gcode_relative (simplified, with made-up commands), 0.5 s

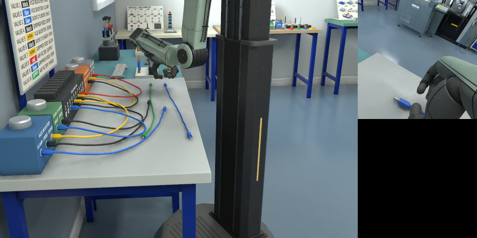R 36 -415 892, -8 -25 -97, -95 31 0, 11, tips 22 35 129, 24 78 131, 8 52 89, -13 48 80. Base. Camera 803 1235 1357, -42 -84 -35, -89 46 -1

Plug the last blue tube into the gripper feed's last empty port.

G91 G1 X-5.0 Y-12.3 Z-37.0 A0.1 B0.0 C-1.6 S10.8
